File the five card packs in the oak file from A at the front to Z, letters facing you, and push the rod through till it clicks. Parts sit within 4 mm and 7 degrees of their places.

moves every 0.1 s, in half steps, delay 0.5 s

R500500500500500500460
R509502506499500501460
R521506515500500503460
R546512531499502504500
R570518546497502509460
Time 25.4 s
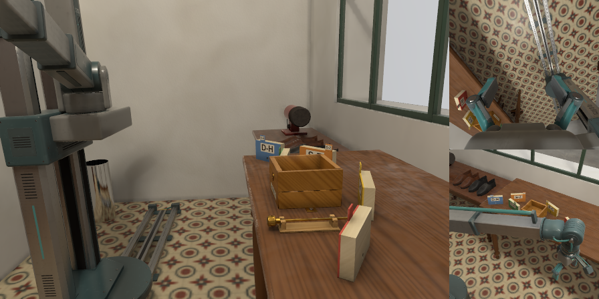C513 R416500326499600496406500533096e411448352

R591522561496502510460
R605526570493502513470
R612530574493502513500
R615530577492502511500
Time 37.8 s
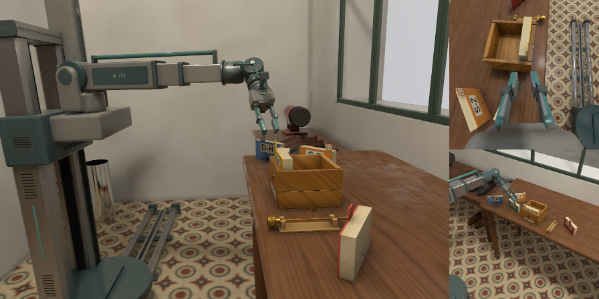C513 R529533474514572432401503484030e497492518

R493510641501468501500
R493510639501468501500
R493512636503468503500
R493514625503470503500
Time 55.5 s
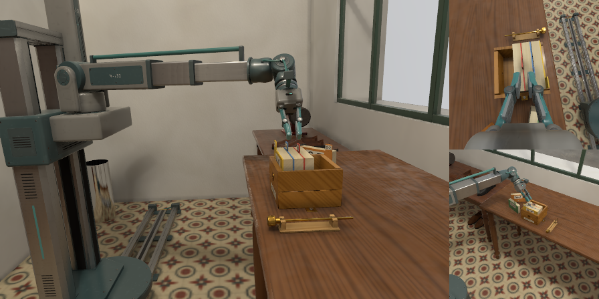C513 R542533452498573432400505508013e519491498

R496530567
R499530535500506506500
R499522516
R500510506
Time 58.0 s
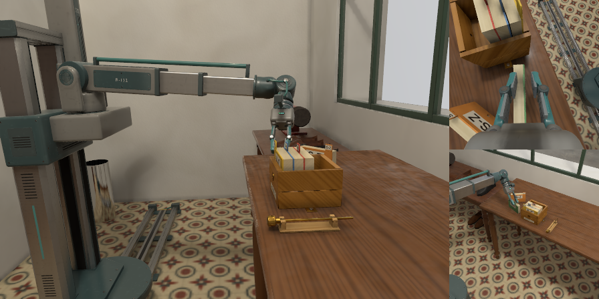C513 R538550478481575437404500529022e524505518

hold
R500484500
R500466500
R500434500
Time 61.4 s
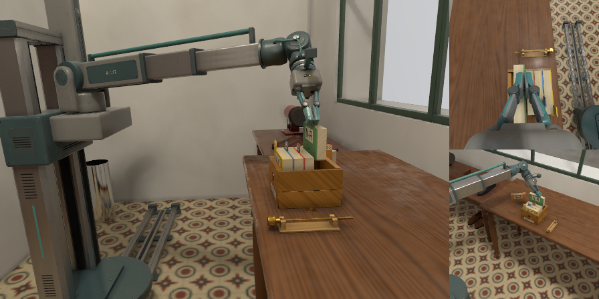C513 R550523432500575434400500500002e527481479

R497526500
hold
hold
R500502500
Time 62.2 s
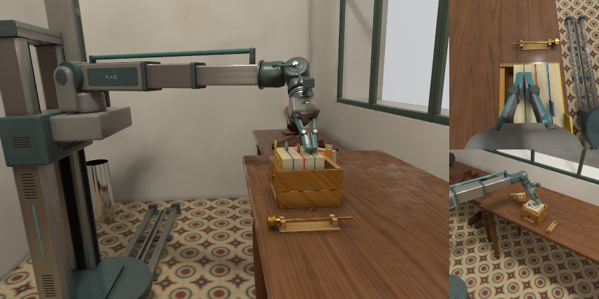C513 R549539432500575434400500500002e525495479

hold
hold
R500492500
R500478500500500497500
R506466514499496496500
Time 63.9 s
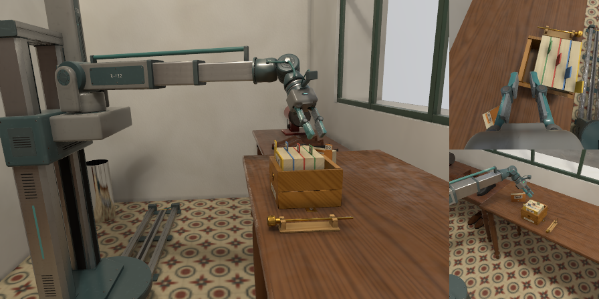C513 R559534457521574437405502470028e523491498

R526530565500478503500
R514528537
R506520517500494503500
hold
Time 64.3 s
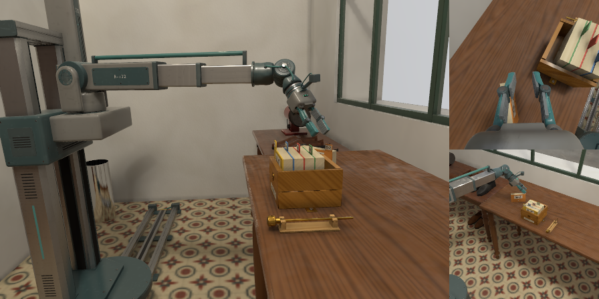C513 R566536475534574441412502452032e522494513

hold
hold
hold
R506510491
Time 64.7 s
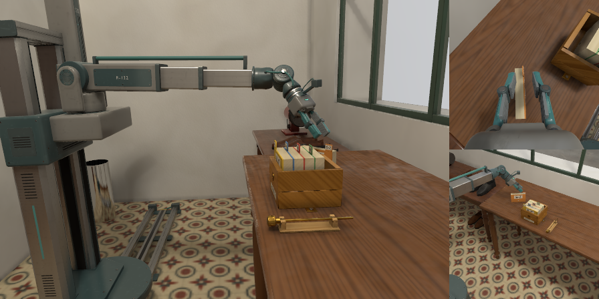C513 R571541487541574446420500440032e523497521

R511520486
R518532476
R522538472
R522538472
R518530476
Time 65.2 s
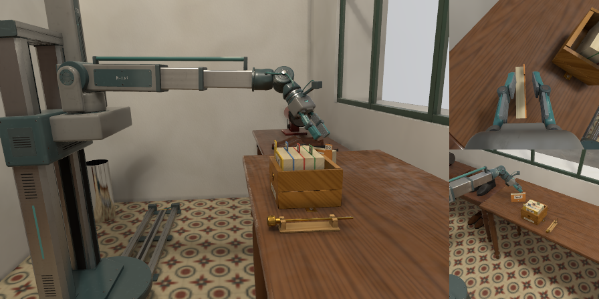C513 R571542488541574446421500439032e523498522

R510520484
hold
hold
R501502499501500499468
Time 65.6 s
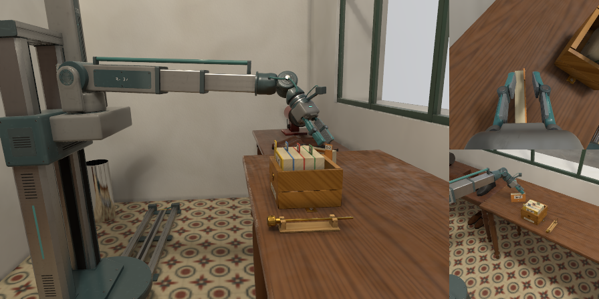C513 R574547484541574446421500439032e526502519

hold
hold
hold
hold
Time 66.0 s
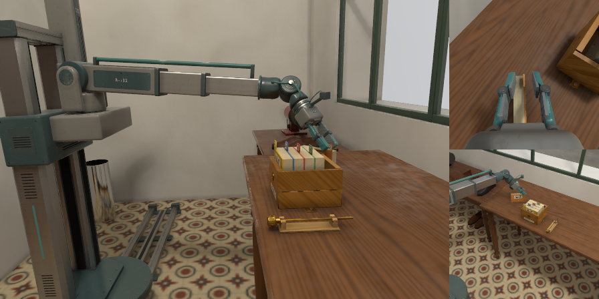C513 R576550482541574446421500439032e528505517

hold
hold
hold
hold
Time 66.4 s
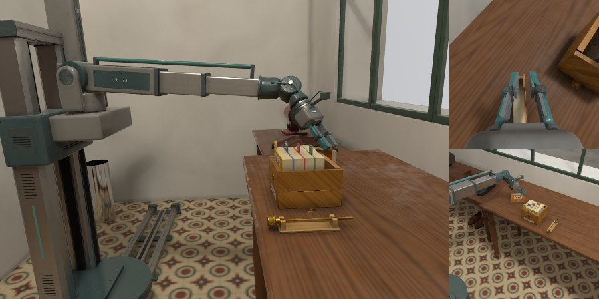C513 R576550482541574447421501439014e528505516

hold
R500486500
R500468500
R499438496
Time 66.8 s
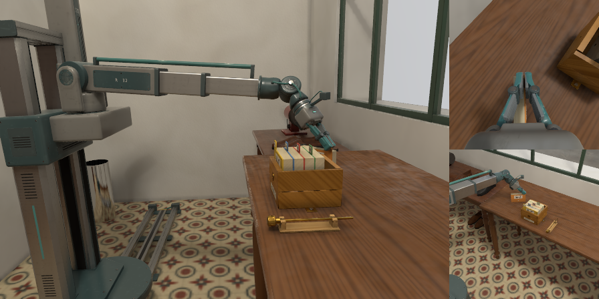C513 R576550482541574447421501439002e528505516

R496414490500504500500
R490398470500510500500
R481396451500518500500
R472408422500526500500
R465426401500532500500
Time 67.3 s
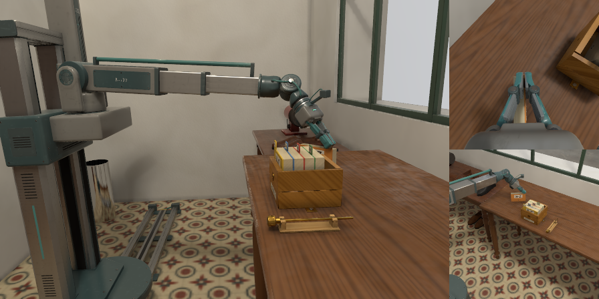C513 R576547482541574447421501439002e528504516

R459444387500538500500
R458456380500540500500
R457464379500542500500
R457466376499542501500
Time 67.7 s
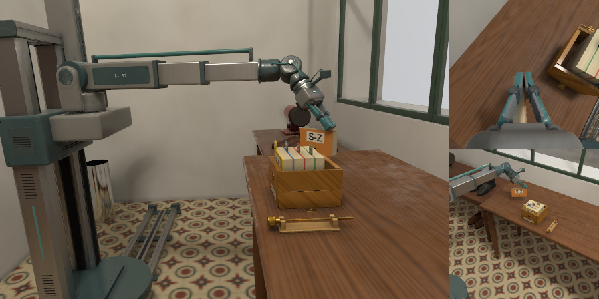C513 R574532477538574444417501444002e528492514

R457466376499542501500
R455466377500542500500
R457470382500540500500
R459474393500538500500
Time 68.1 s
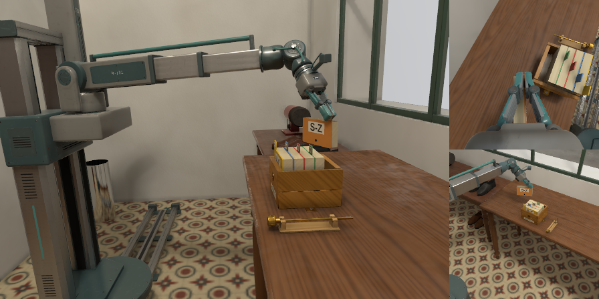C513 R568523459526574438408501462002e529482503

R470490417500528500500
R481504445500520500500
R490510470
R496508487
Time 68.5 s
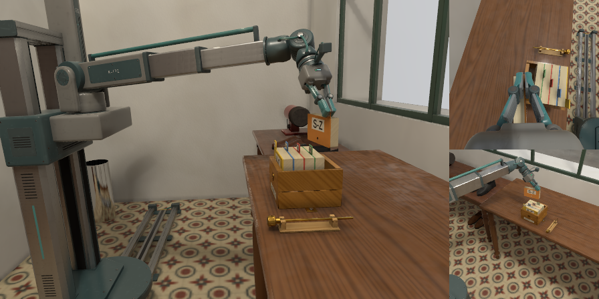C513 R561518439511574434401501484002e531478488

hold
hold
hold
R500512500
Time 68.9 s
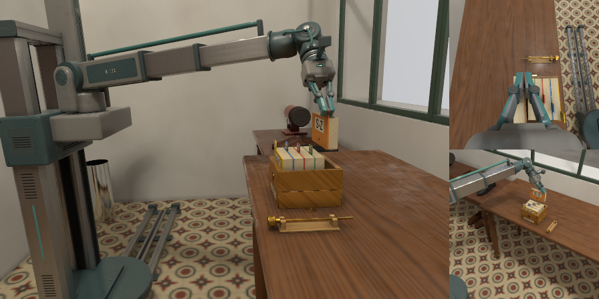C513 R557516427502574433400500498002e533476475

R500524500
R497536500
R494540500
R494538500
R494536500
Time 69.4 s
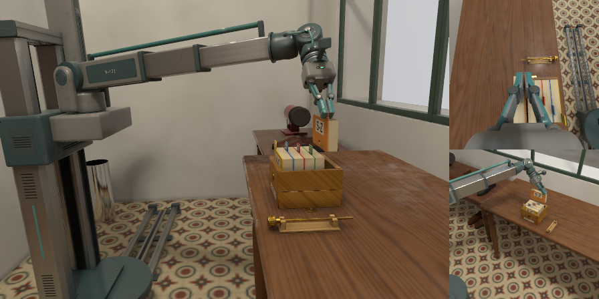C513 R556517425500574433400500500002e533477474

R497538500
R499542501
R500552500
R500558500
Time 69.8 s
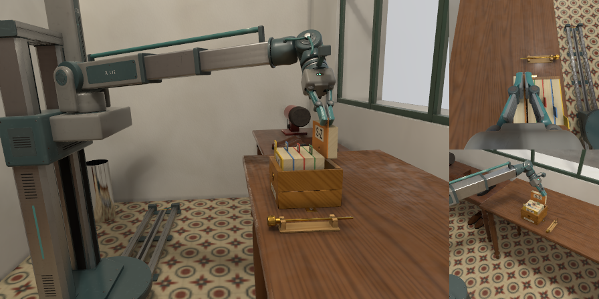C513 R556522425500574432400500500002e533481474

R500556500
R500546500
R499528501
hold
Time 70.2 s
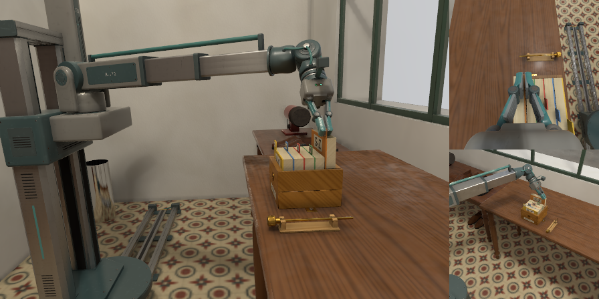C513 R555528425500574433400500500002e532487474

hold
hold
R500502500500500500510
R500502500500500500507
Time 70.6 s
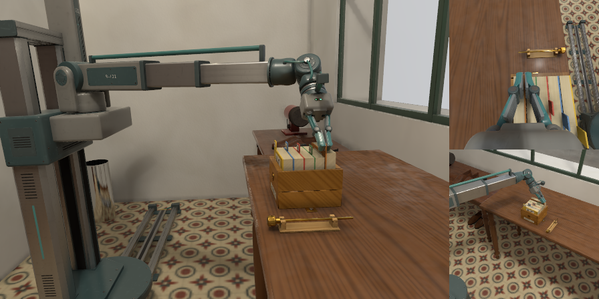C513 R555536425500574433400500500002e532494474

hold
hold
hold
hold
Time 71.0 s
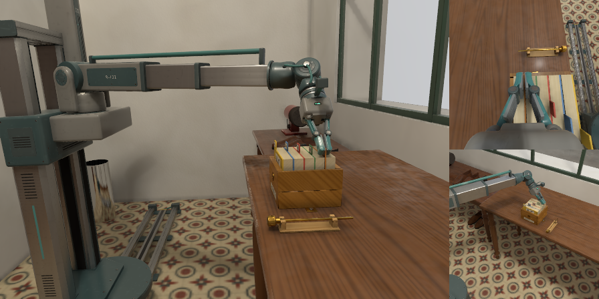C513 R555539425500574432400501500002e532496474

R500496500
R500482500
R500466497496498496500
R496456484487496490500
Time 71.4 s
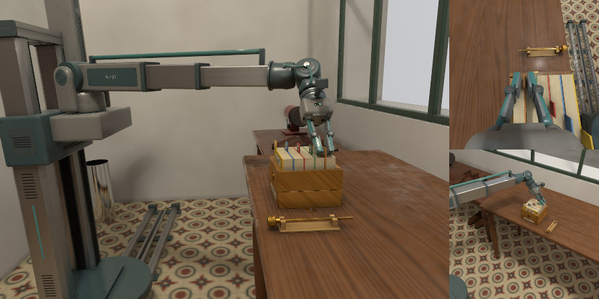C513 R555539425500574433400501500013e532496474

R491456469477490486500
R488466455469484480500
R485476446463480481530
R481484445460476481500
R481488445460474483500
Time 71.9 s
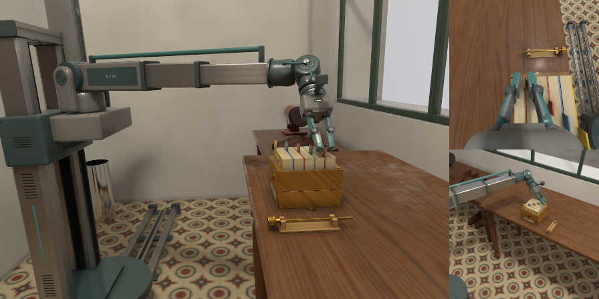C513 R555536425501573432400502500013e532494474

R480488449462470485500
R480490449463468486500
R478492454465466488500
R478492456465462490500
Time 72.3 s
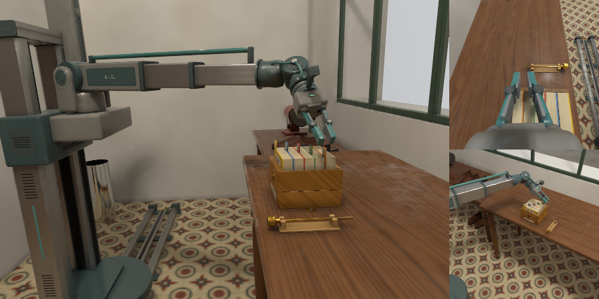C513 R553531418514560421401510491014e524495473

R478494462467460493500
R476498465470458496500
R476502471473456499500
R473508473479454502500
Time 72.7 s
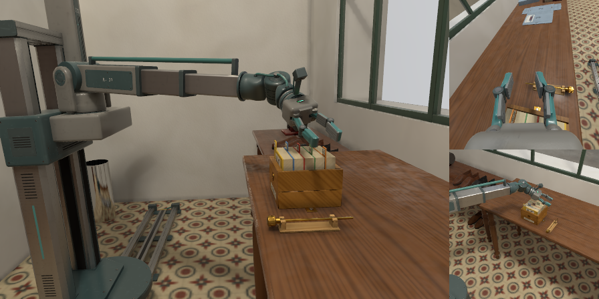C513 R550529410531541414405515472043e512502470

R472512478482454504500
R470516479483452509500
R467522482487452513500
R466528483492452517500
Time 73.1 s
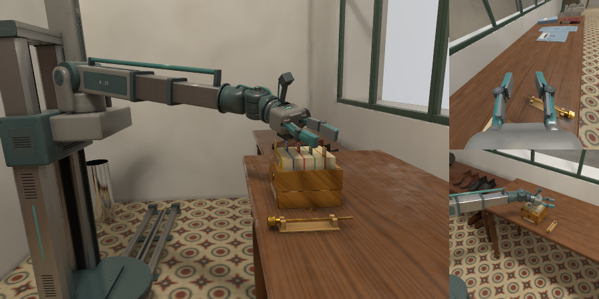C513 R546528403551524417414511450043e498510464

R463534486495454520500
R460540489499454524500
R456544490502456527500
R452544492504458530500
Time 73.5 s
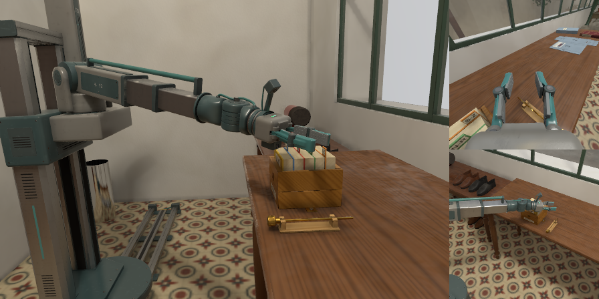C513 R542529399570517431429503429043e484515455

R449546492506460531500
R446548492509462534500
R442550491510466535500
R439550493513468538500
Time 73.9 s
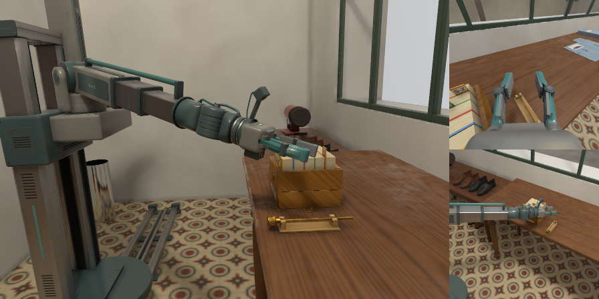C513 R536535397583524450450494414043e472516444

R436550493514470539500
R435548492516472541500
R436548493516476541500
R439546493514478539500
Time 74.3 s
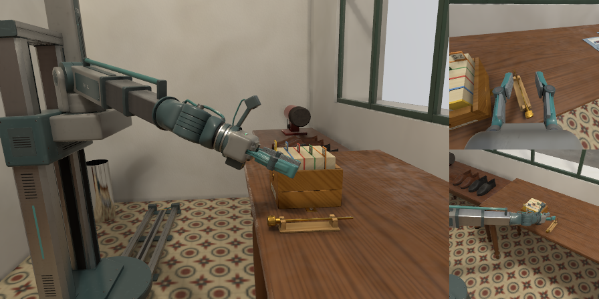C513 R529541396587537467469490406043e464515433

R452546498513484532500
R466544497510490524500
R482532499
R493518499504498507500
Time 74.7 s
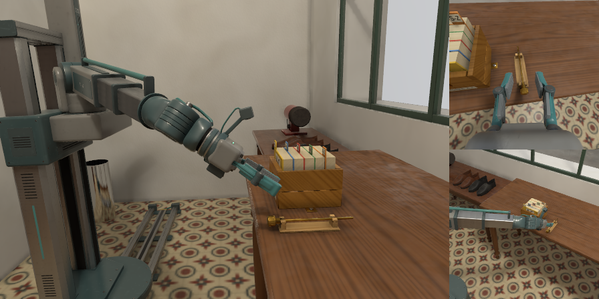C513 R518550395580559487489493401043e458513423

R497508500
hold
hold
hold
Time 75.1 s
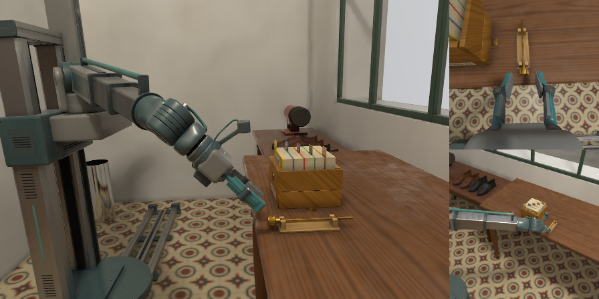C513 R511556394570571498498498400043e457512416

R510508499
R518518498
R530532498500498500500
R537540500
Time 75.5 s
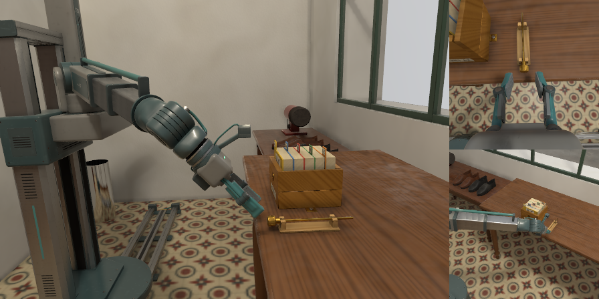C513 R510559394568574500499500400043e457513414

R534538500
R528530500
R520520500
hold
hold
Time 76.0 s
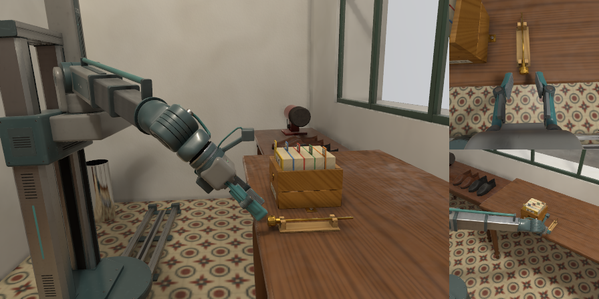C513 R513561394568574500499500400043e459515414

R500502500500500500460
R500500500500500500460
R500500500500500500460
R500500500500500500465
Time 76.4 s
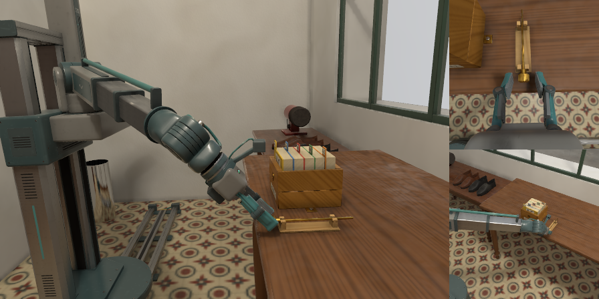C513 R517566394568574500500500400043e464520413

hold
hold
hold
hold
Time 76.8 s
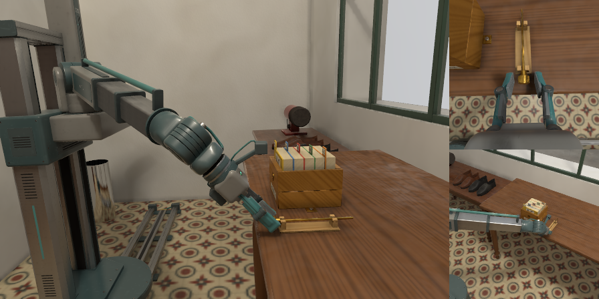C513 R518567394568574500500500400035e465520413

R500484500
R494468503
R469456512
R438454523
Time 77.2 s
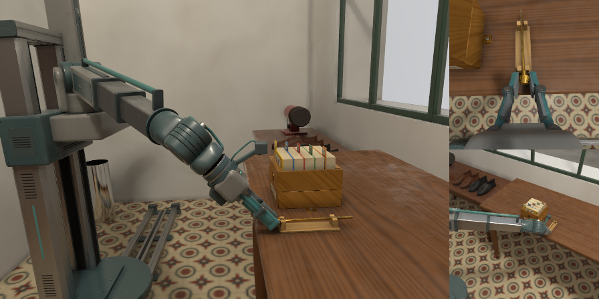C513 R518567394568574500500500400019e465520413

R404464535
R384478543
R372488548
R370492555
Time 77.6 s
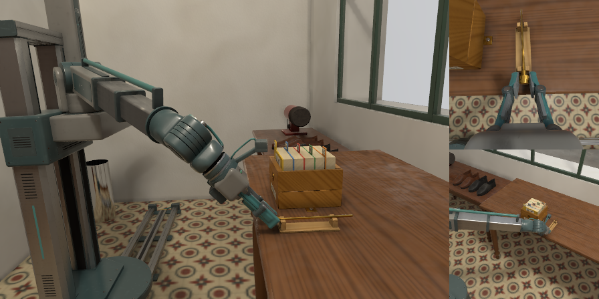C513 R518565394568574500500500400019e464519413

R376494566
R390494583
R417496604
R446496621
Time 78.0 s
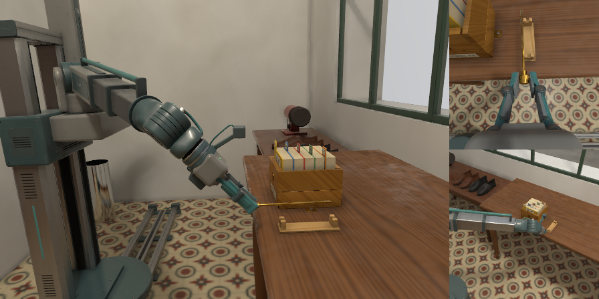C513 R505559398568574500500500400019e453513419

R477498629
R498498624500500500500
R509500605
R511500578
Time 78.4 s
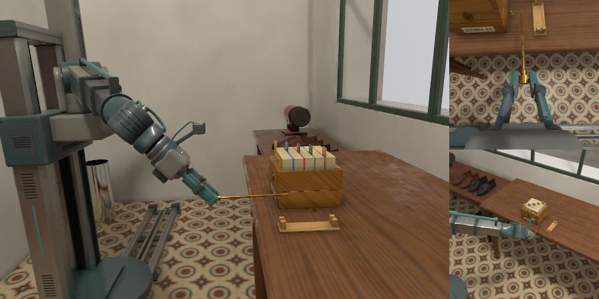C513 R486558408568573500500500400019e434512429

R507500547
hold
hold
hold
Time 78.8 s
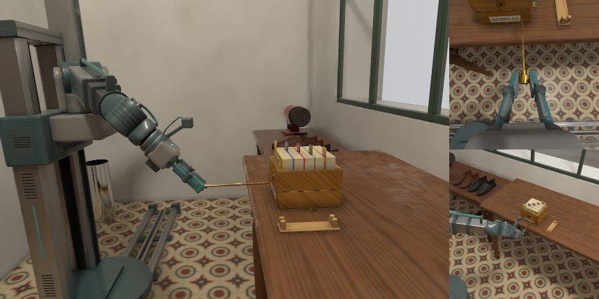C513 R480557428568574500500500400019e428511448

hold
R504500501500502500500
R509500503
R514502503
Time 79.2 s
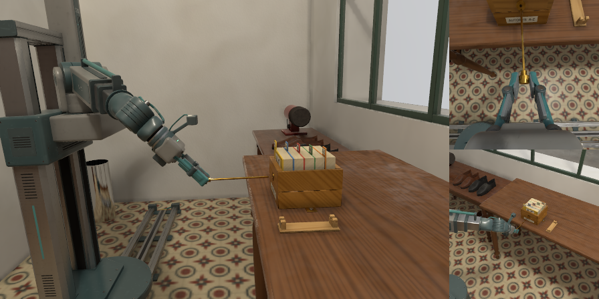C513 R481558437568574500500500400019e428511458

R517500500
R517500500
R517500500
hold
hold
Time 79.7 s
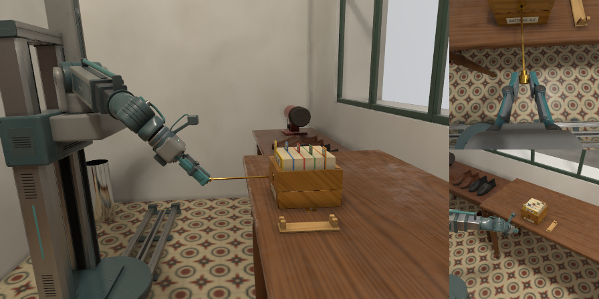C513 R481558438568574500499500400019e428511458

hold
hold
R517500500
R531500500
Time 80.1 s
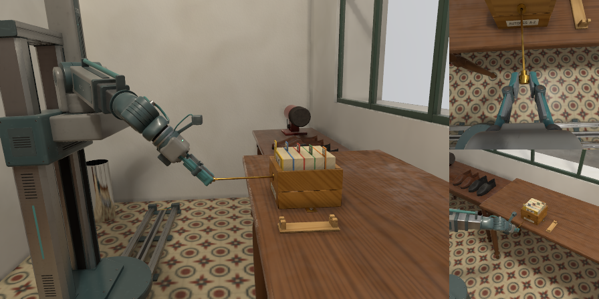C513 R484558438568574499499500400019e431511458

R551500500
R559500499
R566498501
R569500501
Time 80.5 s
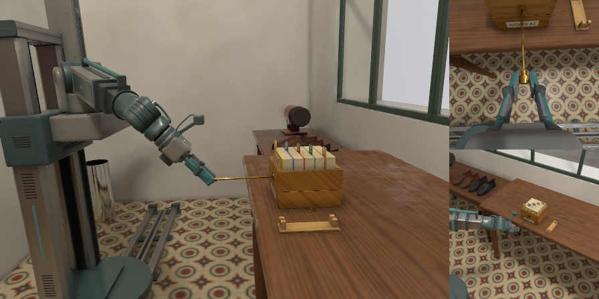C513 R485558438568574499499500400019e431511458

R571500499
R571500499
R571500499
R571498499
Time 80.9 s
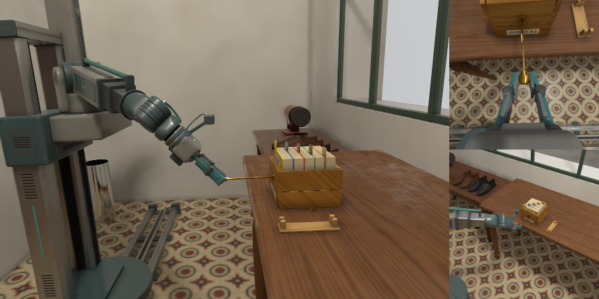C513 R493558438568574499499500400019e437511457

R571500499
R569500501
R559500499
R550500501
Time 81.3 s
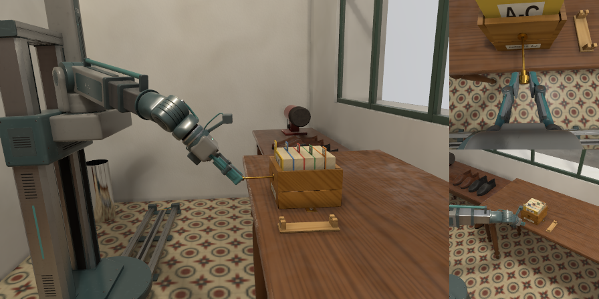C513 R504558438568574499499500400019e447511456

R540500500
R531502500500500497500
R528504500
R524506501500500497500
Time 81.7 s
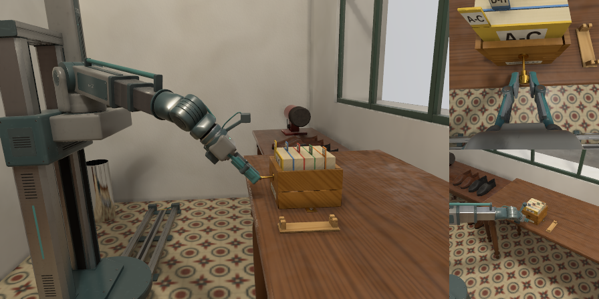C513 R515558438568574499499500400019e457512455

R525506500
hold
hold
hold
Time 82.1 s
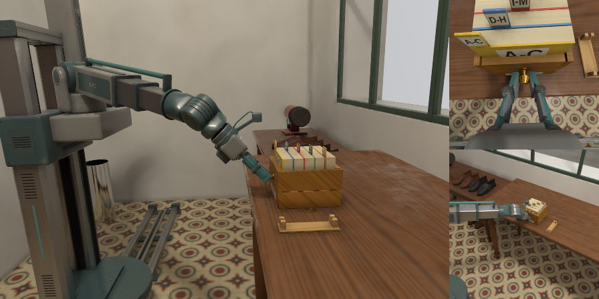C513 R521558438568573499499500400019e464512455

hold
R511504500
R503502500500500500500
R500502500
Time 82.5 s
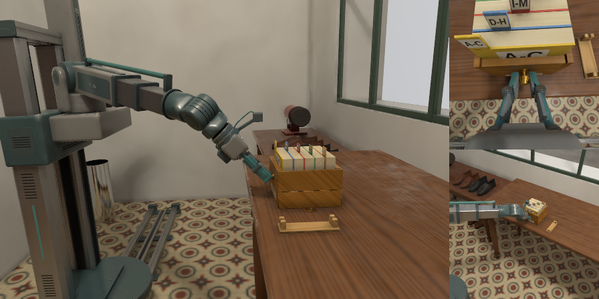C513 R521558438568573499499500400019e464512455

R497500500
hold
hold
hold
hold
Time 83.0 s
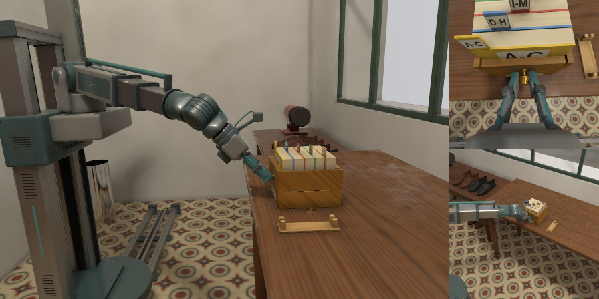C513 R521558438568573499499500400019e464512455

hold
R497500500500500500518
hold
hold
R497500500
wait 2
R496496501500500500506
R487488502
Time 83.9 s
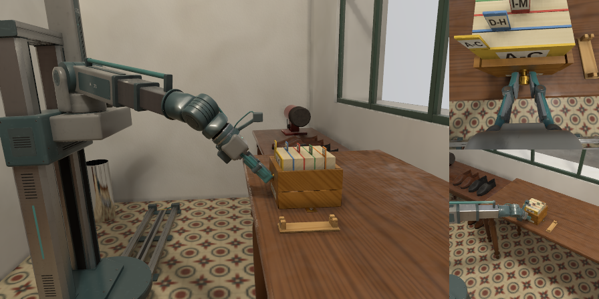C513 R521558438568573499499500400020e464512455

R475472500500500500520
R460452500
R446434500
R438418501
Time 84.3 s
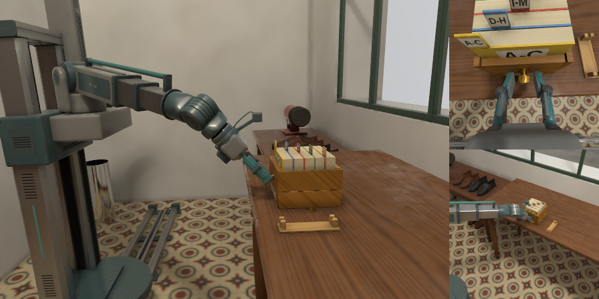C513 R521558438568573499499500400037e464512455

R435410501
R439412502
R448424502
R460442500
